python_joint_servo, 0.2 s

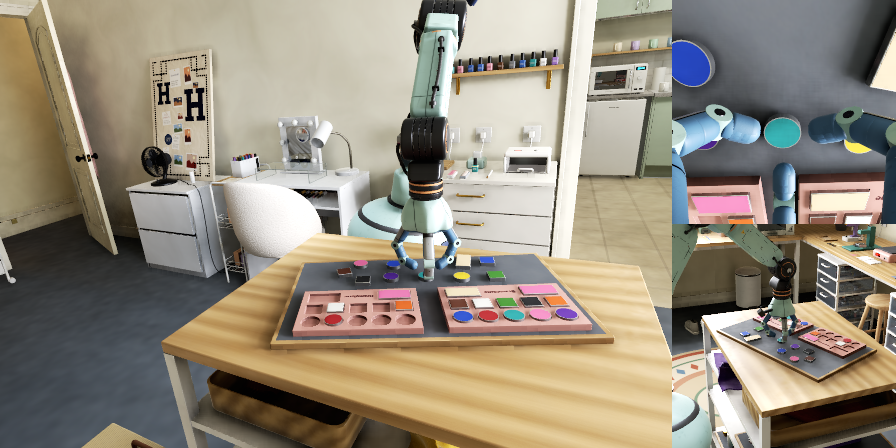R joints 76 28 102 12 48 -73, 102 -485 28, 0 -1 -100, 98 -20 0, 39, tips 0 -28 132, 24 14 133, -24 14 132. Torso joints 235. Base. Camera 287 -1187 384, -44 84 -33, 89 44 -9
arm.servo_j([1.331, 0.484, 1.780, 0.214, 0.844, -1.273])
arm.gripper.move(0.039)
arm.move_thumb(0.000, -0.028, 0.132)
arm.move_index(0.024, 0.014, 0.133)
arm.move_middle(-0.024, 0.014, 0.132)
torso.move(0.235)
base.move(0.000, 0.000, 0.000)

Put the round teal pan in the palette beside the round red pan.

arm.servo_j([1.329, 0.498, 1.787, 0.218, 0.825, -1.276])
arm.gripper.move(0.040)
